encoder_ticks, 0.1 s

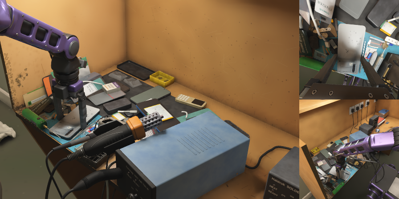R joints -60 57 -35 82 -142 -54 -1, 475 363 803, -1 1 -100, 27 -96 -1, 75. Torso joints 78. Camera -68 -455 1493, 62 57 -54, 68 -73 1
1362,2692,1646,2981,430,1437,2034,75,78

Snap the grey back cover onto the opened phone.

1362,2691,1647,2985,431,1440,2032,80,78
